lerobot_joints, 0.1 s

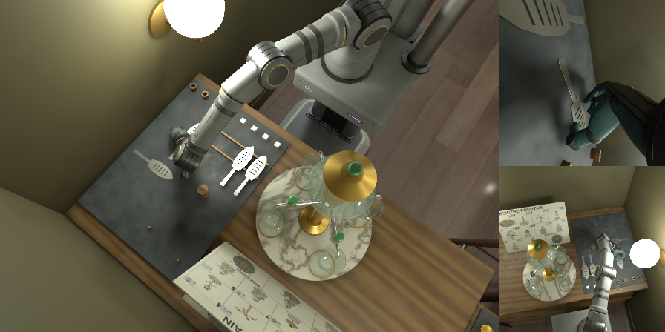R joints 27 84 17 46 115 -80 -94, 465 -278 8, -54 -1 -84, 1 -100 0, 28, tips 12 12 90, 13 67 91, 5 37 62. Torso joints 585. Base. Camera 728 164 1044, -27 -21 -94, -61 80 0
{"j1.pos": 26.7, "j2.pos": 84.4, "j3.pos": 17.2, "j4.pos": 46.2, "j5.pos": 114.5, "j6.pos": -79.8, "j7.pos": -93.6, "grip.pos": 34, "thumb_x.pos": 12.3, "thumb_y.pos": 11.8, "thumb_z.pos": 90.4, "index_x.pos": 13.0, "index_y.pos": 67.3, "index_z.pos": 91.2, "middle_x.pos": 5.1, "middle_y.pos": 36.5, "middle_z.pos": 62.2, "t1.pos": 584.8, "forward.pos": 0.0, "left.pos": 0.0, "turn_left.pos": 0.0}

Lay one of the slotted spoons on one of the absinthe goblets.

{"j1.pos": 26.6, "j2.pos": 84.7, "j3.pos": 17.1, "j4.pos": 46.2, "j5.pos": 114.4, "j6.pos": -79.7, "j7.pos": -93.4, "grip.pos": 26, "thumb_x.pos": 13.4, "thumb_y.pos": 16.2, "thumb_z.pos": 90.4, "index_x.pos": 13.0, "index_y.pos": 62.4, "index_z.pos": 91.2, "middle_x.pos": 5.1, "middle_y.pos": 36.6, "middle_z.pos": 62.3, "t1.pos": 584.7, "forward.pos": 0.0, "left.pos": 0.0, "turn_left.pos": 0.0}
